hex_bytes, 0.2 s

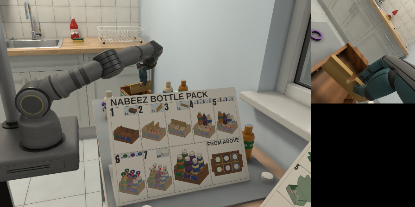R -49 403 1213, 6 100 3, -45 0 90, 3, tips 13 31 104, 18 46 105, 4 46 105. Base. Camera 540, 1 39 92, 100 -2 0

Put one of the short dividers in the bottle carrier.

80A7FD86A7F580B801FFF800800800800800800800800800800800800
